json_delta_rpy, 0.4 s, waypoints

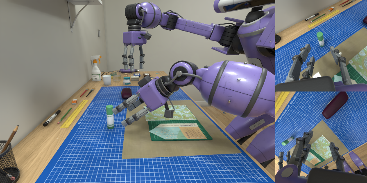R 674 -38 220, -1 0 -100, -81 -59 1, 67. L 709 233 94, 69 -36 -63, -44 -90 3, 66. Camera 684 744 339, -3 -95 -31, -100 3 -1

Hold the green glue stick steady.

{"right": {"position": {"x": 33.6, "y": 9.8, "z": -26.9}, "rotation": {"roll": 0.1, "pitch": -0.1, "yaw": -16.2}, "grip": 0.41}, "left": {"position": {"x": 26.5, "y": -14.9, "z": -21.0}, "rotation": {"roll": -2.3, "pitch": -8.7, "yaw": -3.5}, "grip": 0.49}}
